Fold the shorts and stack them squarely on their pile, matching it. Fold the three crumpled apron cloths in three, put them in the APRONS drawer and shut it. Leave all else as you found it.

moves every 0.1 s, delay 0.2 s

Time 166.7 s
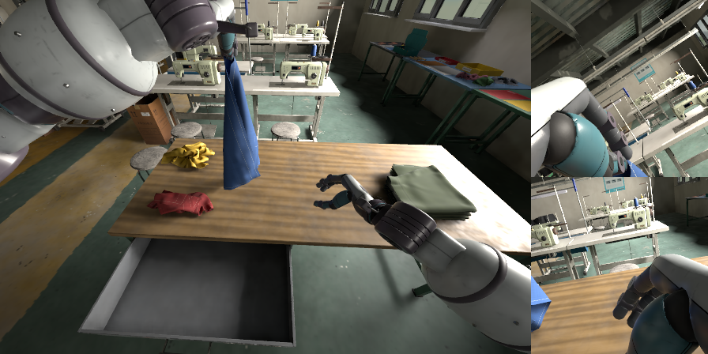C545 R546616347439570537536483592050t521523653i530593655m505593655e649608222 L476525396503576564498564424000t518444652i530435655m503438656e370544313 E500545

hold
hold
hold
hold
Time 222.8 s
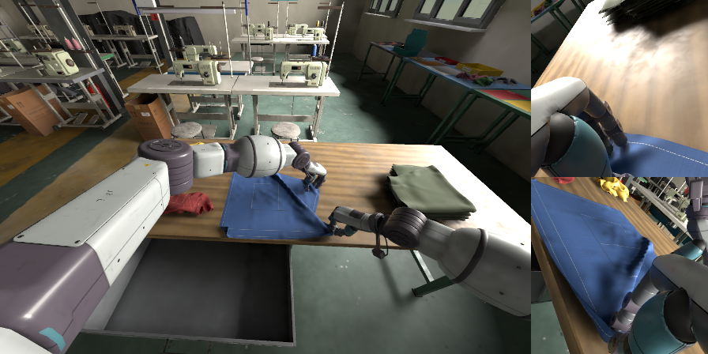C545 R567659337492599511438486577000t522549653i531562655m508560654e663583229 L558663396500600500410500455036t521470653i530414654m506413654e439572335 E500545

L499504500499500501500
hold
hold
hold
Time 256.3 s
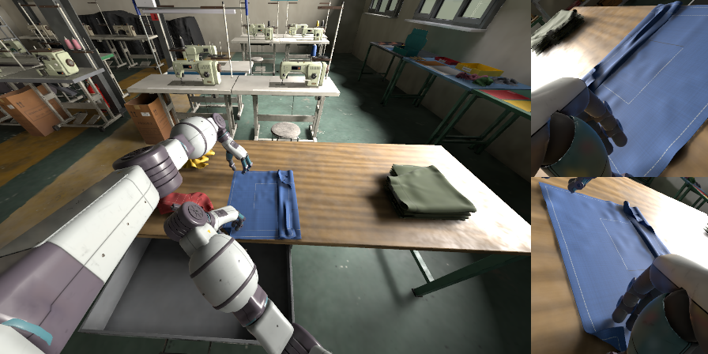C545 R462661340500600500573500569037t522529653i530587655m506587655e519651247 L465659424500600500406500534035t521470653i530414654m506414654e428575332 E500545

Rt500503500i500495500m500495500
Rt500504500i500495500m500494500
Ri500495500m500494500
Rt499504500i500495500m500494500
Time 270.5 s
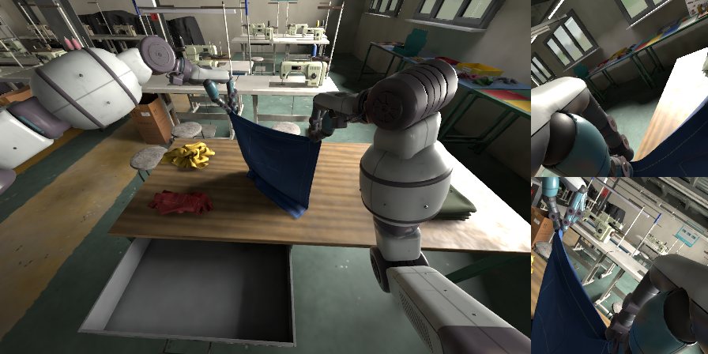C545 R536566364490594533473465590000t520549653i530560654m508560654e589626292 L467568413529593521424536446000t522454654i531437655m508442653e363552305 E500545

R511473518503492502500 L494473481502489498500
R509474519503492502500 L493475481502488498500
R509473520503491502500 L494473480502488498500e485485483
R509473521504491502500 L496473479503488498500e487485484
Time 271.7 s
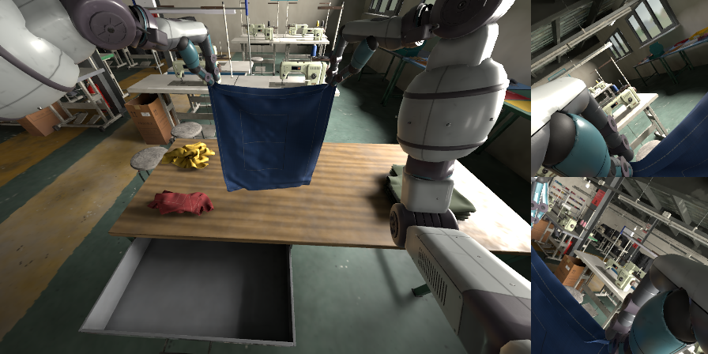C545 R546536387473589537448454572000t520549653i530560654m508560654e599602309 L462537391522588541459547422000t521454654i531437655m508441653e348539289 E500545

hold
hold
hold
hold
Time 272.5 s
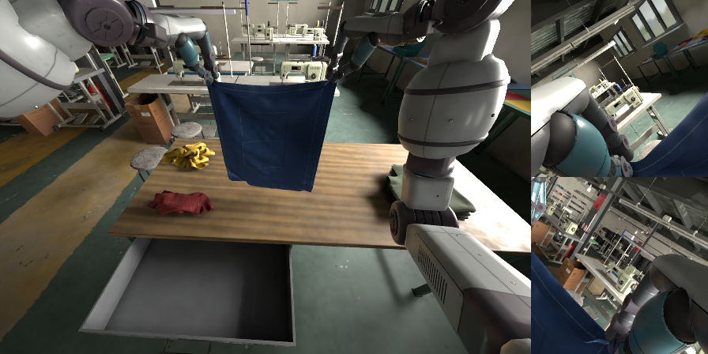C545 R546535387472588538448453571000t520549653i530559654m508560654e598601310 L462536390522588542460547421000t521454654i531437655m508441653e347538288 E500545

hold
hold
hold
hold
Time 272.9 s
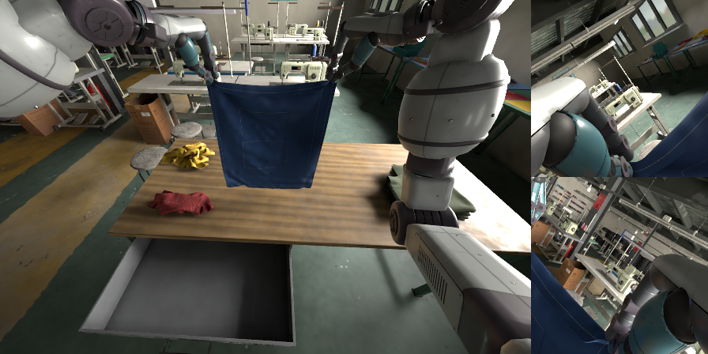C545 R546535387472588538448453571000t520549653i530559654m508560654e598601310 L462536390522588542460547421000t521454654i531437655m508441653e347538288 E500545

hold
hold
hold
hold
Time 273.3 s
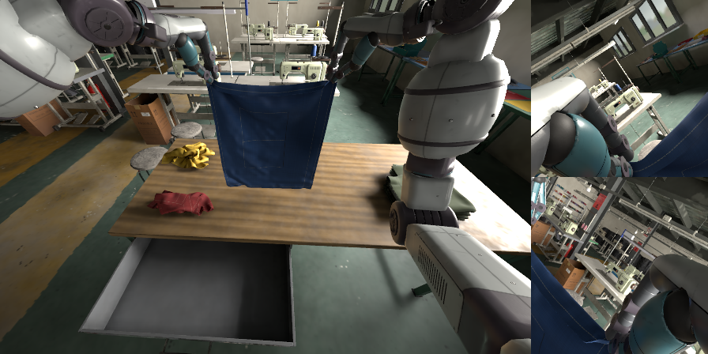C545 R546535387472588538448453571000t520549653i530559654m508560654e598601310 L462536390522588542460547421000t521454654i531437655m508441653e347538288 E500545

hold
hold
hold
hold
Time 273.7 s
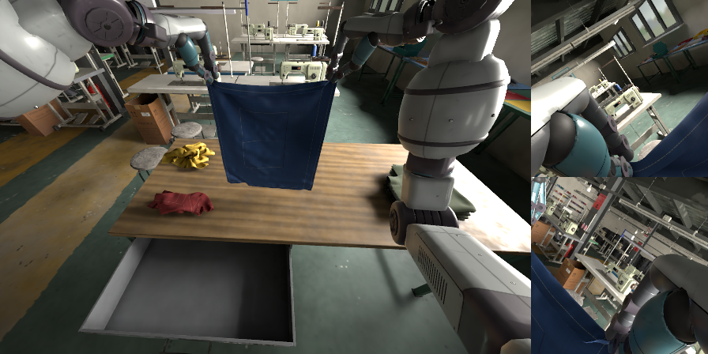C545 R546535387472588538448453571000t520549653i530559654m508560654e598601310 L462536390522588542460547421000t521454654i531437655m508441653e347538288 E500545

hold
hold
hold
hold
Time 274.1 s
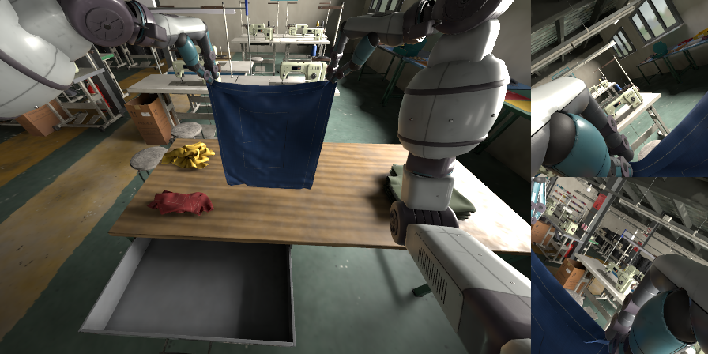C545 R546535387472588538448453571000t520549653i530559654m508560654e598601310 L462536390522588542460547421000t521454654i531437655m508441653e347538288 E500545

hold
hold
hold
R501505496e498505498 L500505497
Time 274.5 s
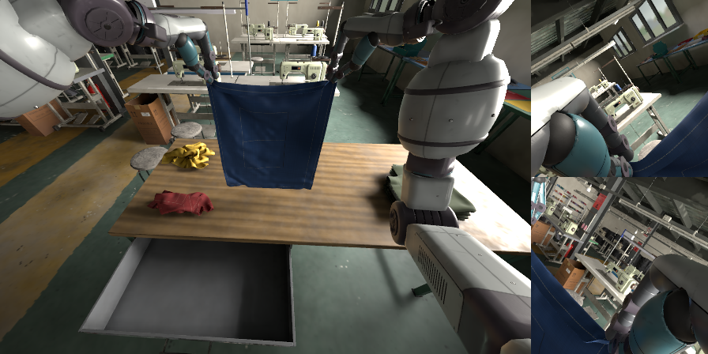C545 R546535387472588538448453571000t520549653i530559654m508560654e598601310 L462536390522588542460547421000t521454654i531437655m508441653e347538288 E500545

R501511493 L500511494
R501516492 L500517493e495504493
R501518493500500499500 L500518493
R501521495 L500520495500499501500
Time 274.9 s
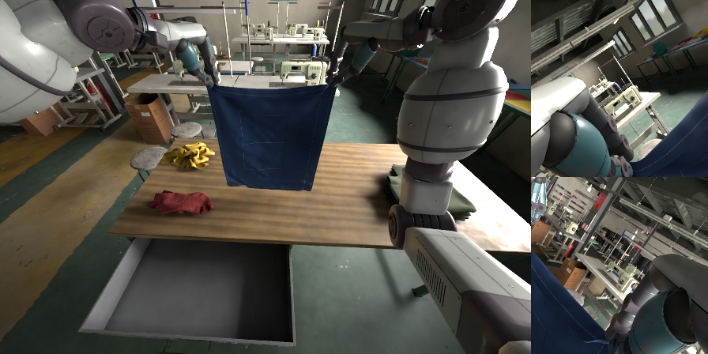C545 R547538385472588538448453571000t520549653i530560654m508560654e598605307 L462540388522588542460547421000t521454654i531437655m508441653e346539286 E500545

R501524498 L500523499
R501523505 L501523506
R500522513 L500521513
R500516519 L500516519
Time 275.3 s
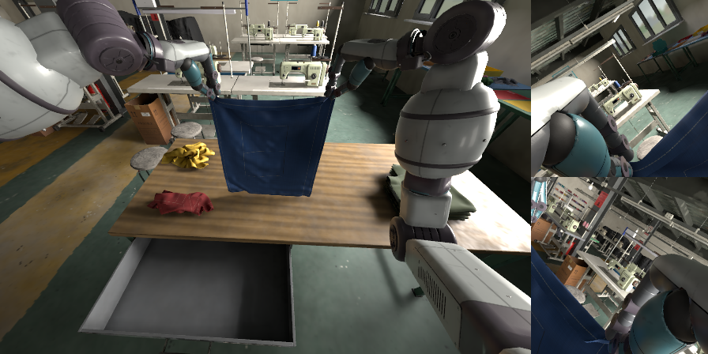C545 R547546384473588538448453571000t520549653i530560654m508560654e599610303 L462547387521588542460547421000t521454654i531437655m508441653e345541285 E500545

R500512522499500499500e494501503 L500512523499500501500
R501508525 L501508525e509499513
R501507526499500499500 L501507526498500501500
R501508526499500499500 L500507525
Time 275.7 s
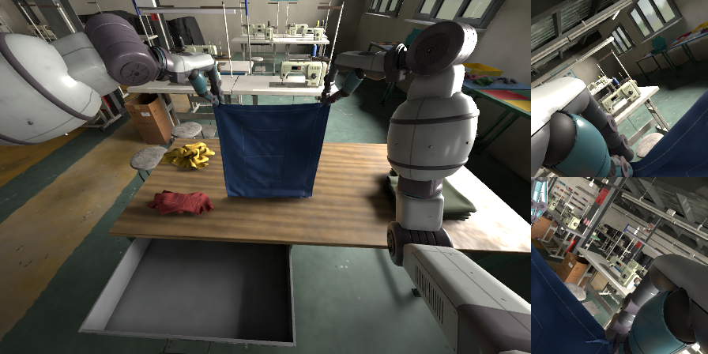C545 R547553393473589537447455572000t520549653i530560654m508560654e597612302 L462554396520589541460545421000t521454654i531437655m508441653e348544289 E500545

R500509524499500499500 L501509524499500501500
R500511522499500499500 L501511522499500501500
R500512521499500499500 L500512521499500501500
R500514521499500499500 L500514521499500500500
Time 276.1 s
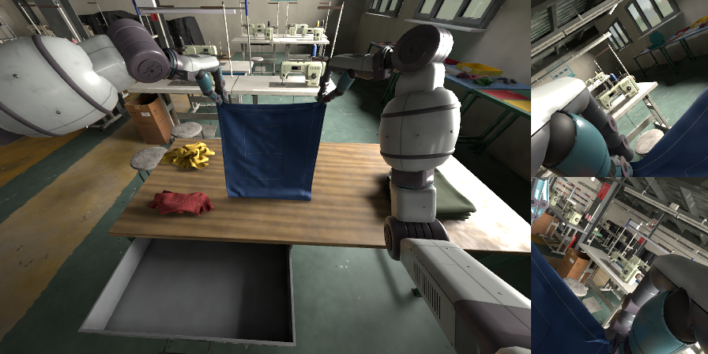C545 R548556402474590535447457573000t520549653i530560654m508560654e596610304 L462558405519590539459543420000t521454654i531437655m508441653e351545294 E500545

R500516520499500499500 L500515520499499500500
R501517519 L501517520498499501500
R501517519499501499500 L501518519e509502510
R501519519 L501519519499500501500
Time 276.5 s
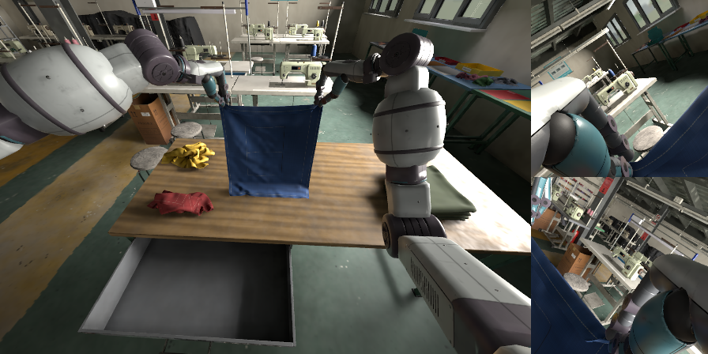C545 R548563412476591533446459574000t520549653i530560654m508560654e595609306 L463564414518591536459541418000t521454654i531437655m508441653e357547300 E500545

R500519518499500498500 L500519517499500501500
R500520515 L500520515
R500517513 L501517513499500500500
R501514509500500500500 L500513510
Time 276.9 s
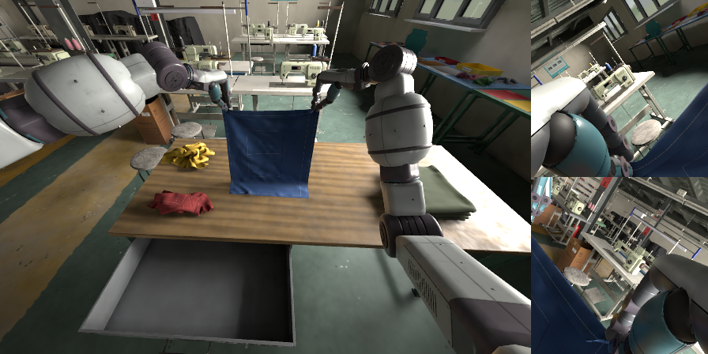C545 R548571419478593531445462574000t520549653i530560654m508560654e593609306 L463573421517592534458538418000t521454654i531437655m508441653e360549303 E500545

R501510506 L500510507
R500505503500500499500 L500506503500500501500
hold
hold
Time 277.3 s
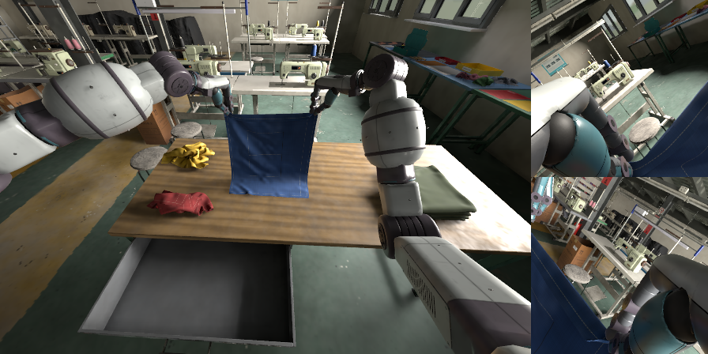C545 R548576422478593530445462575000t520549653i530560654m508560654e593610306 L463577424517593534458538417000t521454654i531437655m508441653e362551304 E500545

hold
L500500500
hold
hold
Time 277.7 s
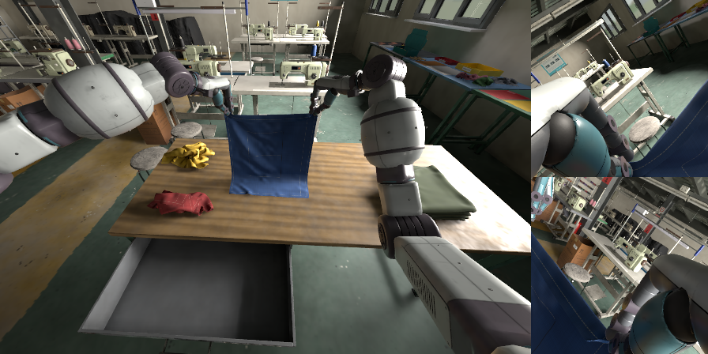C545 R548576422478593531445463575000t520549653i530560654m508560654e593610306 L463577424516593534458537417000t521454654i531437655m508441653e362551305 E500545

hold
hold
hold
hold
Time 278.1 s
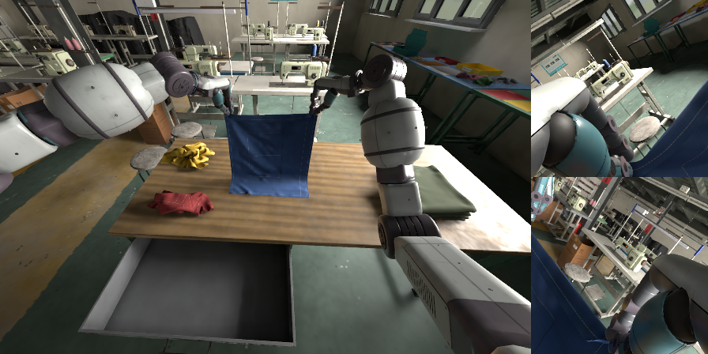C545 R548576422478593531445463575000t520549653i530560654m508560654e593610306 L463577424516593534458537417000t521454654i531437655m508441653e362551305 E500545

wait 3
R501503501e496502501 L501502504
R501506503499501500500e496502500 L502505508
R502511506 L503510512499500500500
R503513508498500499500 L503513515498500500500
R502517507 L503517514498500501500
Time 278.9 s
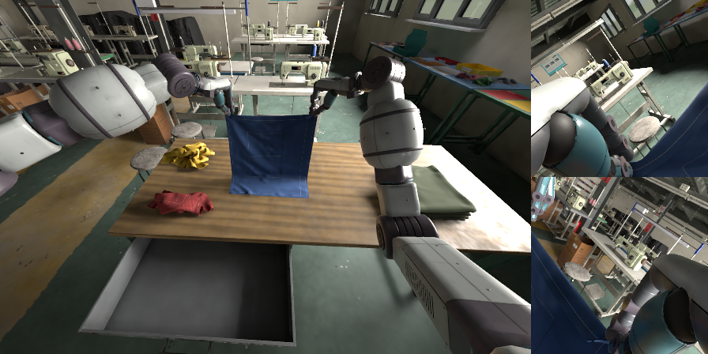C545 R549578423479593530446463575000t520549653i530560654m508560654e592610306 L464579427516593533458537417000t521454654i531437655m508441653e364552307 E500545

R501518506499500499500 L503517512
R501519504 L501518508499499501500e505504504
R500518503 L501518504e503504502
R500515502500500500500 L500515502500500500500
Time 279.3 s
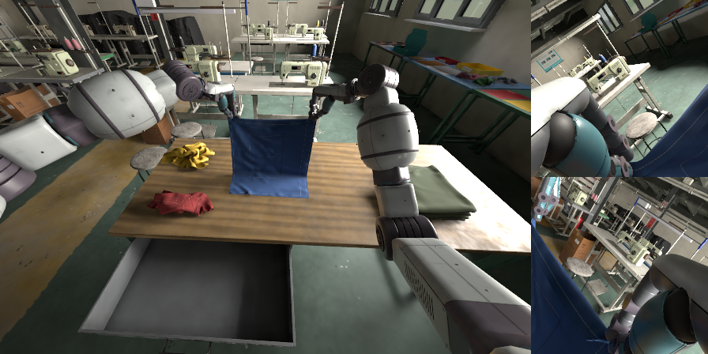C545 R549584425480594528445465576000t520549653i530560654m508560654e591611305 L465585432516594531458535416000t521454654i531437655m508441653e367554309 E500545

R500511500 L500511500
R500509496 L499509496
R499508491499500499500 L500508491
R499509486 L499508486499500500500
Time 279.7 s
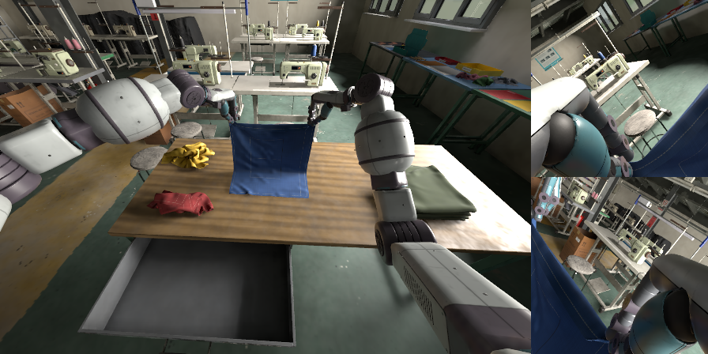C545 R550590426480594528445465576000t520549653i530560654m508560654e591614303 L465591432515594531458534416000t521454654i531437655m508441653e368555309 E500545

R498510482499500499500 L499511483498500501500
R498514480498500499500 L498514480498500501500
R498515479498500499500 L499516479498500501500
R498517478497500499500 L499517479498500501500
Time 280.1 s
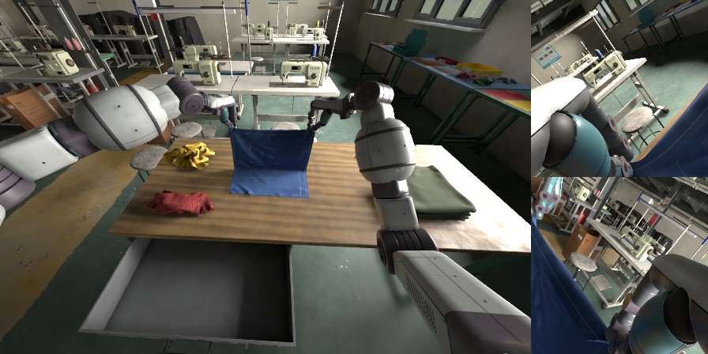C545 R549594420481594527445467576000t520549653i530560654m508560654e592617299 L464595426515595529457533416000t521454654i531437655m508441653e366557307 E500545

R498517478497500498500 L499517479497500501500e491502491
R499518479 L498518479497500501500
R498518479497500498500 L498518479497500501500
R498519480e501512484 L499520479497500502500
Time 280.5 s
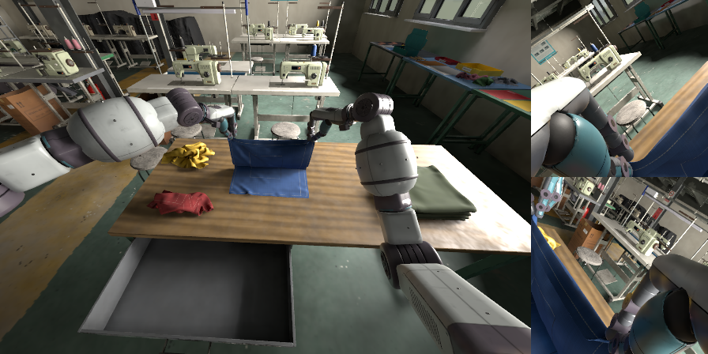C545 R548601410483596524444471578000t520549653i530560654m508560654e594623292 L464602417513595526457530415000t521454654i531437655m508441653e362559303 E500545

R498518480497499498500e500512484 L499518480497500501500
R498520480497499498500e502512483 L499520480497500501500
R498519480497500498500 L499520480497500501500
R498520480497500498500 L499519481497500502500
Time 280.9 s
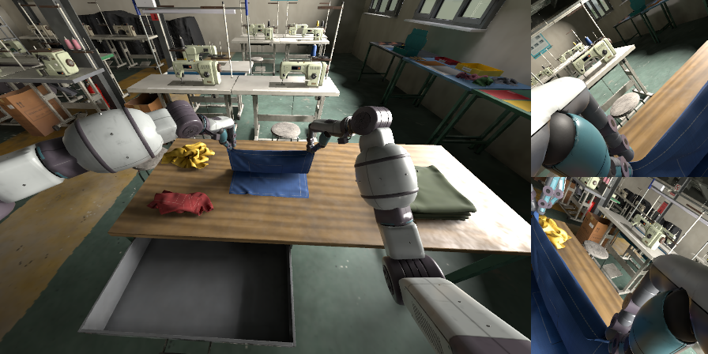C545 R547610401485597520443475578000t520549653i530560654m508560654e596630284 L463611407512597522456525414000t521454654i531437655m508441653e358562298 E500545

R498519480497500498500 L499519480497500502500
R499520480 L499520480497500501500
R498520480498500499500 L499520480497500501500
R498520480497500498500 L498520480497500501500
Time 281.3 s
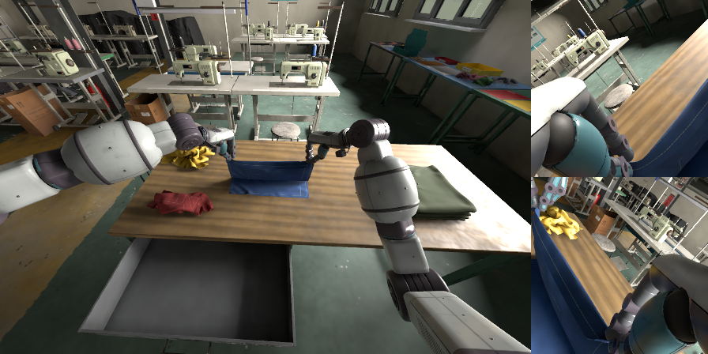C545 R547617393487598517443478579000t520549653i530560654m508560654e597633278 L462618400510598519456522413000t521454654i531437655m508441653e356564295 E500545

R498519480497500498500 L499519480497500501500e495502493
R498519480497500498500 L499520481497500501500
R498519480497500498500 L499520481497500502500
R498520480496499498500 L499520480497500502500
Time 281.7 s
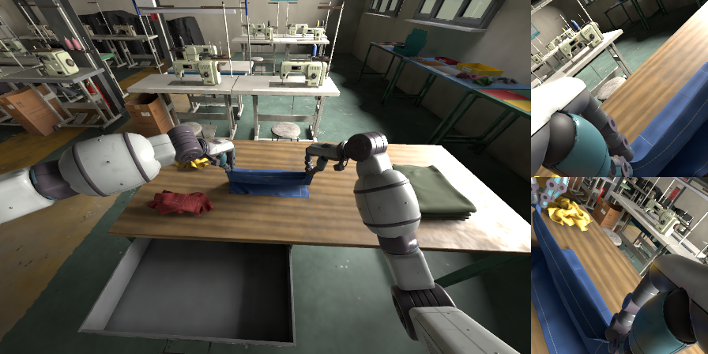C545 R546626384490598514443483580000t520549653i530560654m508560654e599638268 L462627391508598515456517412000t521454654i531437655m508441653e353567291 E500545

R499519481497499498500 L499519480497500502500
R499520481497500498500e499508481 L499520480497500501500
R498520480497500498500 L499520481497500501500
R497519480497500498500 L499519481497500501500
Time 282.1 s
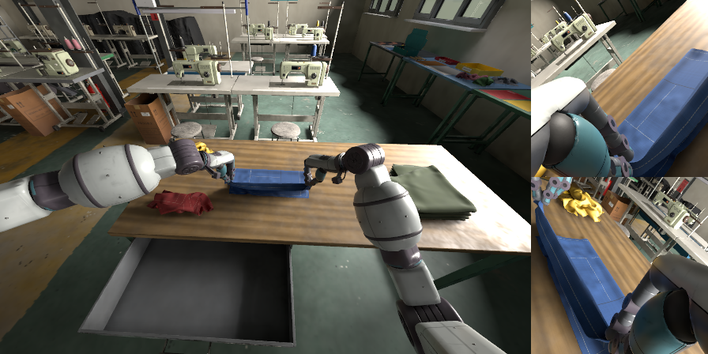C545 R545633377492599511442487580000t520549653i530560654m508560654e600640262 L461634383506599512455513411000t521454654i531437655m508441653e352569289 E500545

R498520480497500498500 L499520480497500502500
R498519480497500498500 L499519480497500502500
R498519480497500498500 L499519480497500502500
R498518479497500498500 L499519480497500501500e497502494
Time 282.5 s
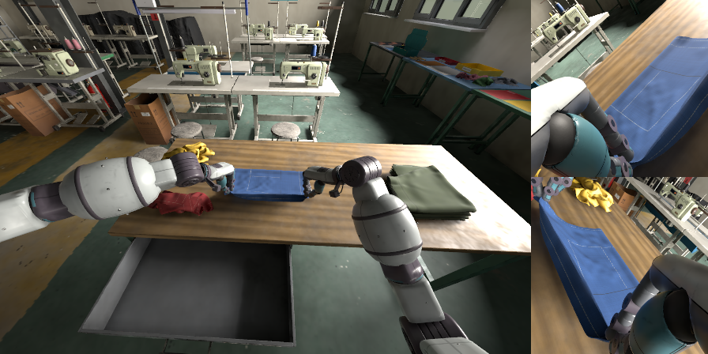C545 R544641368495600507442491581000t520549653i530560654m508560654e600643254 L461642375504600508455509411000t521454654i531437655m508441653e351572286 E500545

R498518479497500498500 L498519479496500501500
R498518479497500498500 L498517479497500501500
R498518479497500498500 L499517478497500501500
R498515480 L500515480498500501500
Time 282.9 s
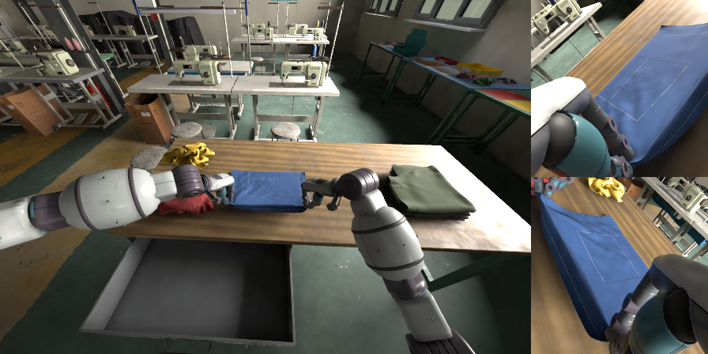C545 R544649360497600503442496581000t520549653i530560654m508560654e601645247 L460650366502600503455504411000t521454654i531437655m508441653e350573284 E500545

R498512482498500499500 L499513483498500501500
R499510486 L499511486498500501500
R499507489499500499500e499504490 L499507490
R500504494 L500504494
